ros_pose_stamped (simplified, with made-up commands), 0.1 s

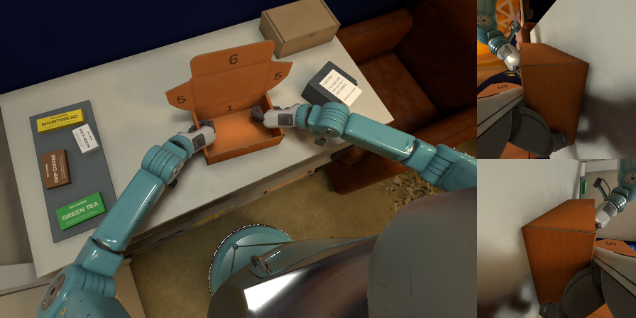R 533 -104 777, 74 -2 -67, 3 100 0, 31, tips 15 24 124, 20 70 125, 4 70 125. L 532 113 779, 73 2 -68, -2 100 1, 4, tips 15 -38 124, 20 -57 125, 4 -57 126. Base. Camera 207 145 1454, 28 -17 -95, -30 -95 8
right_pose: {position: {x: 0.5335, y: -0.1044, z: 0.7775}, orientation: {x: 0.015, y: 0.915, z: -0.005, w: 0.404}}
right_gripper: {position: 0.0312}
right_thumb: {thumb_x: 0.0147, thumb_y: 0.0235, thumb_z: 0.1243}
right_index: {index_x: 0.0202, index_y: 0.0700, index_z: 0.1254}
right_middle: {middle_x: 0.0041, middle_y: 0.0696, middle_z: 0.1253}
left_pose: {position: {x: 0.5315, y: 0.1133, z: 0.7793}, orientation: {x: -0.008, y: 0.917, z: 0.007, w: 0.399}}
left_gripper: {position: 0.0038}
left_thumb: {thumb_x: 0.0151, thumb_y: -0.0380, thumb_z: 0.1242}
left_index: {index_x: 0.0204, index_y: -0.0566, index_z: 0.1249}
left_middle: {middle_x: 0.0041, middle_y: -0.0569, middle_z: 0.1255}
base: {forward: 0.0000, left: 0.0000, turn_left: 0.000}

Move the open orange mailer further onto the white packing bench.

right_pose: {position: {x: 0.5338, y: -0.1047, z: 0.7768}, orientation: {x: 0.015, y: 0.914, z: -0.006, w: 0.406}}
right_gripper: {position: 0.0323}
right_thumb: {thumb_x: 0.0151, thumb_y: 0.0227, thumb_z: 0.1245}
right_index: {index_x: 0.0202, index_y: 0.0701, index_z: 0.1255}
right_middle: {middle_x: 0.0041, middle_y: 0.0706, middle_z: 0.1251}
left_pose: {position: {x: 0.5308, y: 0.1133, z: 0.7769}, orientation: {x: -0.007, y: 0.914, z: 0.007, w: 0.405}}
left_gripper: {position: 0.0000}
left_thumb: {thumb_x: 0.0175, thumb_y: -0.0614, thumb_z: 0.1143}
left_index: {index_x: 0.0199, index_y: -0.0437, index_z: 0.1195}
left_middle: {middle_x: 0.0040, middle_y: -0.0483, middle_z: 0.1216}
